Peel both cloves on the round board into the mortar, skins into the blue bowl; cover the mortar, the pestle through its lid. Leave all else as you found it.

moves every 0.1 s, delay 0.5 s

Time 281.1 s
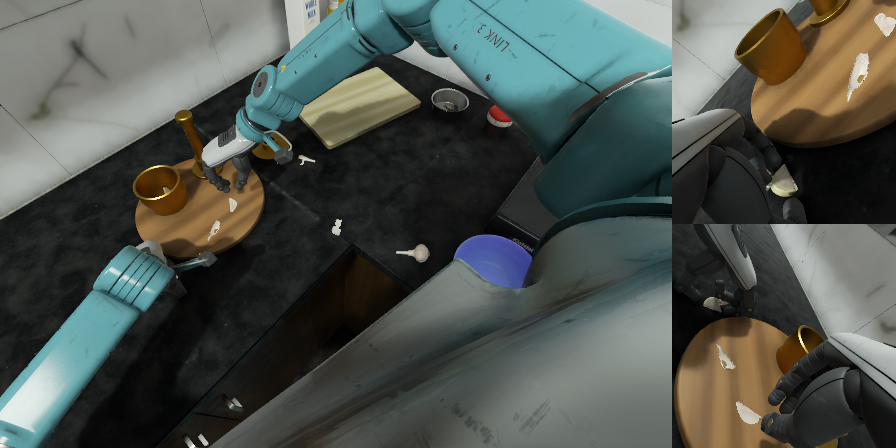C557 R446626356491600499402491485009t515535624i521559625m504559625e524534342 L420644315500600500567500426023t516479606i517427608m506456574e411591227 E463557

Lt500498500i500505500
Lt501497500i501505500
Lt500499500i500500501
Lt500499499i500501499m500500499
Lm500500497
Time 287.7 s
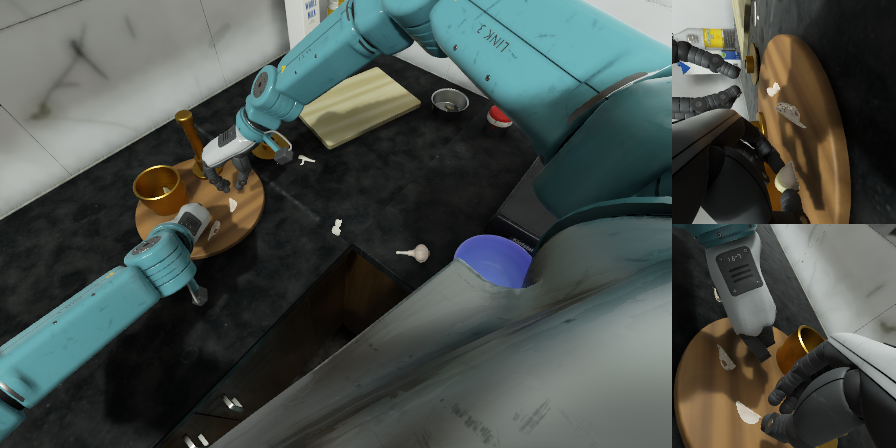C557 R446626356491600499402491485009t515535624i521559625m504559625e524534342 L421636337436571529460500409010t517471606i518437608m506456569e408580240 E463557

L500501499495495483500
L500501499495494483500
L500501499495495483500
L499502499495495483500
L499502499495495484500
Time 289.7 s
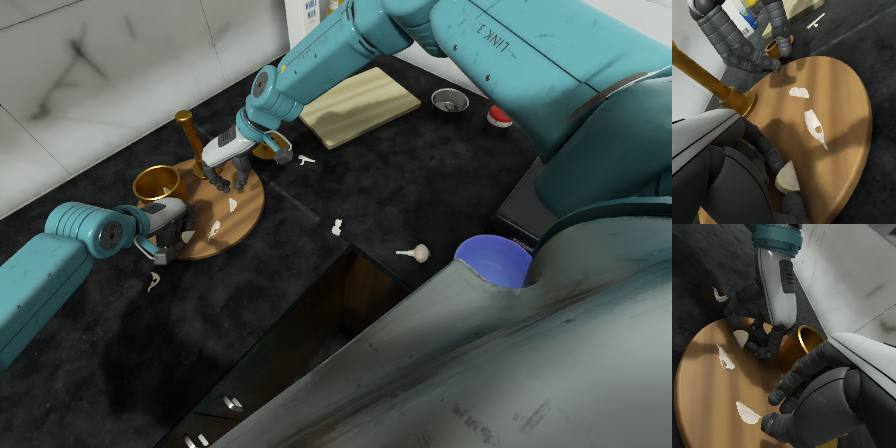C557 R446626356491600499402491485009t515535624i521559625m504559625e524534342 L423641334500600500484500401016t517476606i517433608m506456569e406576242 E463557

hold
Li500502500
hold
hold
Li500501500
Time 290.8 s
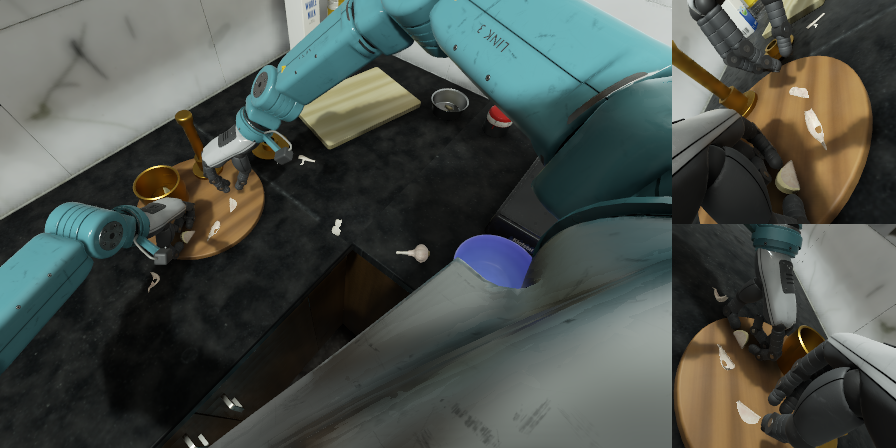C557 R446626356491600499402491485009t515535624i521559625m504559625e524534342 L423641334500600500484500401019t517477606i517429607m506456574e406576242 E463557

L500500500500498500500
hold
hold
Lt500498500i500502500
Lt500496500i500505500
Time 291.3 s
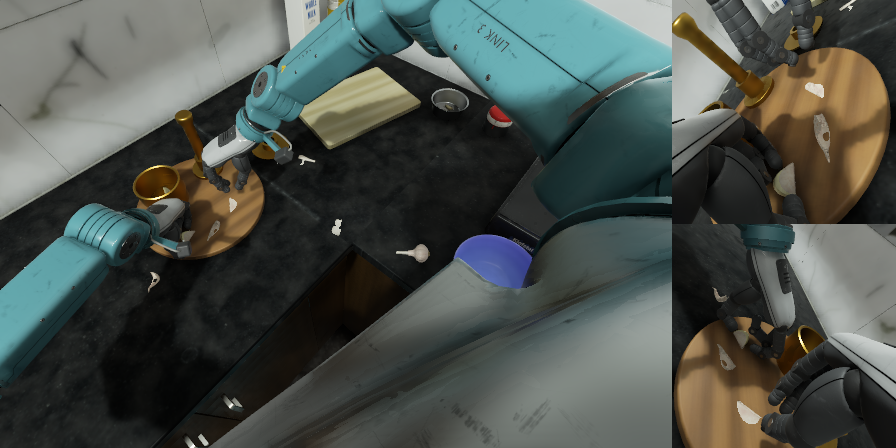C557 R446626356491600499402491485009t515535624i521559625m504559625e524534342 L424641334500600501507501400018t517476606i517429607m506456574e407578241 E463557

hold
Lt500497500i500505500
Li500505500
Lt501498500i501505500
Lt500501500i500501500
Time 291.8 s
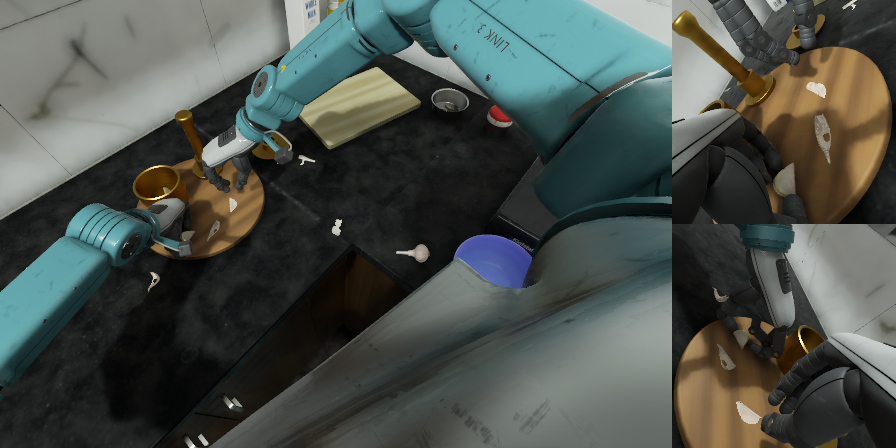C557 R446626356491600499402491485009t515535624i521559625m504559625e524534342 L424641334500600501508501400017t517476606i517431607m506456574e407578241 E463557

Lt500500499i500500499m500500498
Lt500498499i500502499m500500497
Lt500497499m500500497
Lm500500497
hold
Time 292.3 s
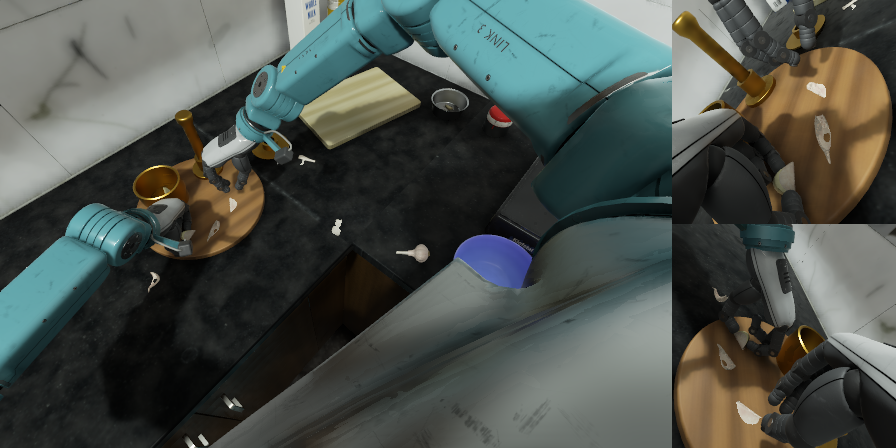C557 R446626356491600499402491485009t515535624i521559625m504559625e524534342 L424641335500600501508501400011t517473607i518437608m506456574e407578241 E463557

Lm500500498
hold
hold
hold
L499501501
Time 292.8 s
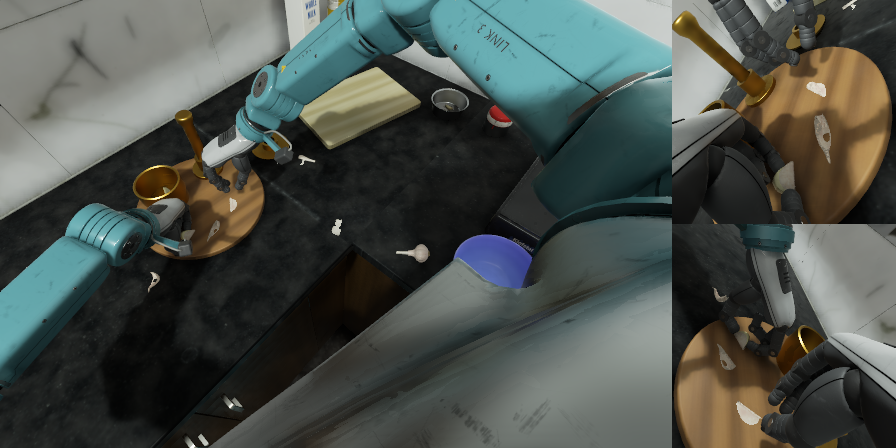C557 R446626356491600499402491485009t515535624i521559625m504559625e524534342 L424641334500600501508501400010t517472606i518436608m506456570e407578241 E463557

L498500501
L497500501
L495500501
L495499501
L494497501
L495495501
L496495501
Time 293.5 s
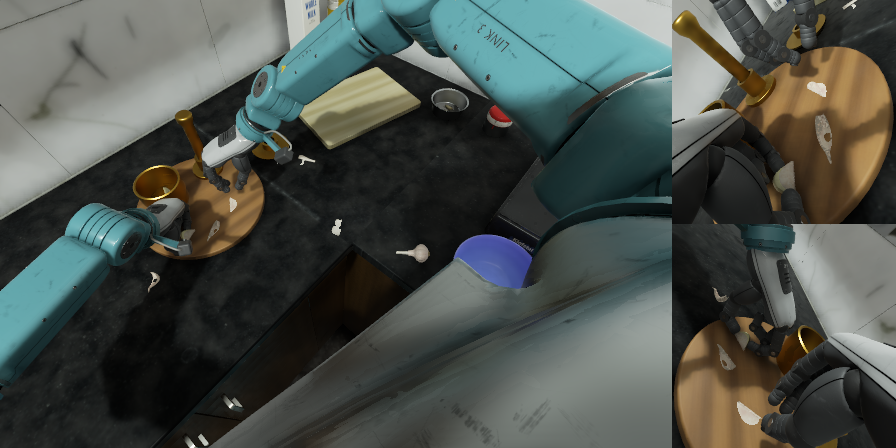C557 R446626356491600499402491485009t515535624i521559625m504559625e524534342 L423641335500600501508501400010t517471607i518436608m506456568e407578241 E463557

L499497501
hold
hold
L500500500
hold
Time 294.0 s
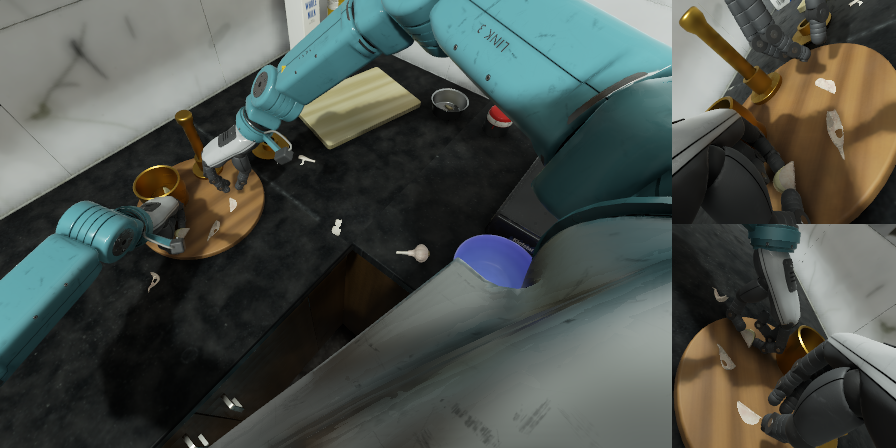C557 R446626356491600499402491485009t515535624i521559625m504559625e524534342 L421640335500600501508501400010t517471607i518436608m506456568e406577241 E463557

L500499500500501503500
L501499500501504510500
L502498500501506515500
L502498501501506516500
L501498501501506517500
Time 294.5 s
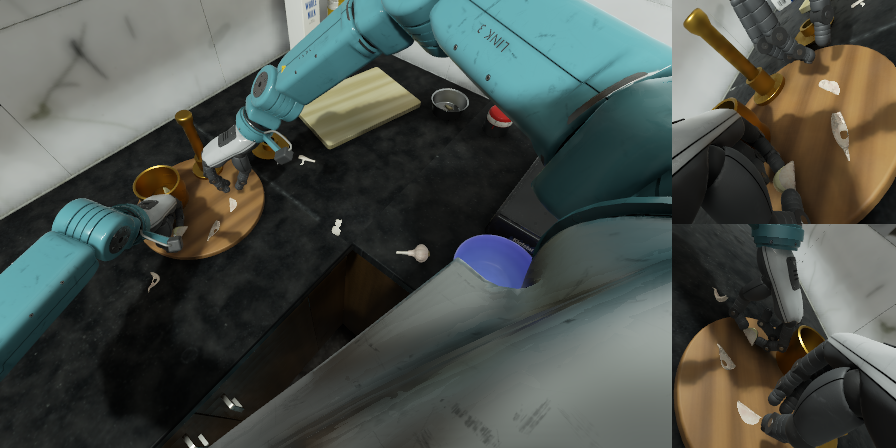C557 R446626356491600499402491485009t515535624i521559625m504559625e524534342 L420639335500600501508501400010t517471607i518436608m506456568e406577241 E463557

L501499500502507517500
L502499500502507517500
L502499500501506516500
L502499500501506516500
L501499500501506517500
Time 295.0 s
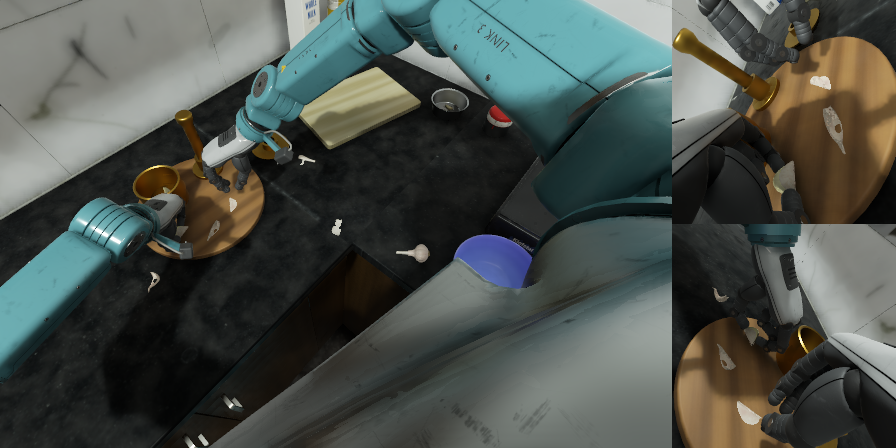C557 R446626356491600499402491485009t515535624i521559625m504559625e524534342 L420638336480598503500504400010t517471607i518436608m506456568e407577242 E463557

L501500499501506517500e503499504
L501499500501506516500
L501499500501507516500
L501500500501507517500
L500500500501505513500
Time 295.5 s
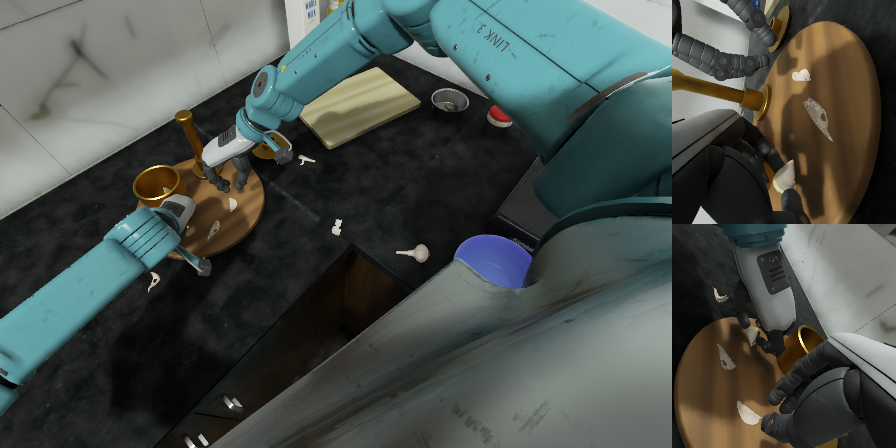C557 R446626356491600499402491485009t515535624i521559625m504559625e524534342 L420637336452587510487504401010t517471607i518436608m506456568e409578243 E463557

L500500500
hold
L500500500500500500500
hold
hold
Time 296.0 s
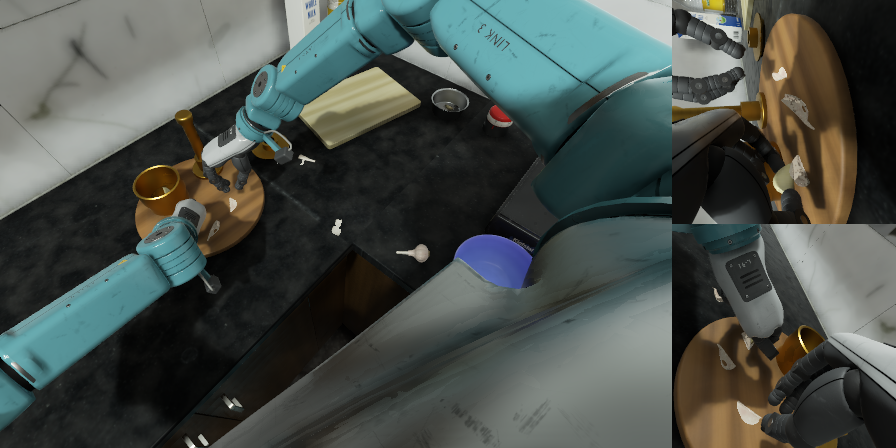C557 R446625356491600499402491485009t515535624i521559625m504559625e524534342 L419636336432571518475501403010t517471607i518436608m506456568e411578245 E463557

L498500500
L496499501
L495498501
L495496502
L495492502501497496500
L495486501501494491500
L496481501502492487500
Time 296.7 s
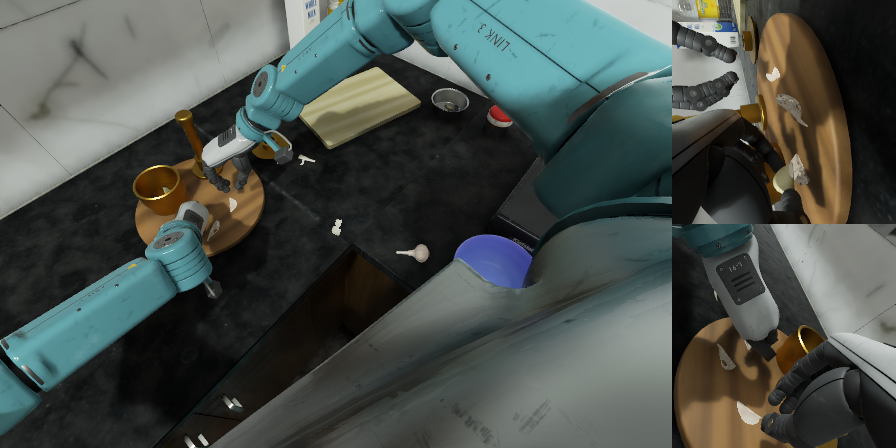C557 R446625356491600499402491485009t515535624i521559625m504559625e524534342 L419636336429567520473500404010t517471607i518436608m506456568e411578245 E463557

L497478501502490486500
L497478502502490485500
L497479503502490485500
L496483506502490485500e496491503
L495487509502490485500
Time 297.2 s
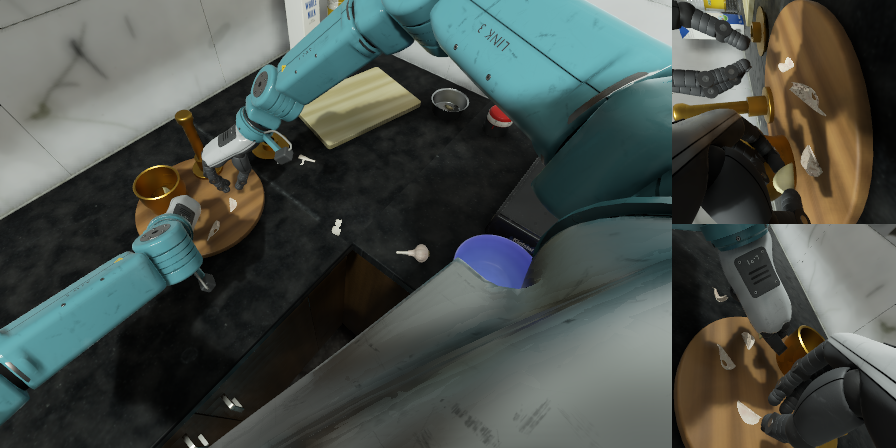C557 R446625356491600499402491485009t515535624i521559625m504559625e524534342 L417632337432571517478502403010t517471607i518436608m506456568e409576244 E463557

L493491513502490485500
L492495517502490485500t499499499i501504498
L491499520502490485500
L491502522502490485500
L490502523502490485500
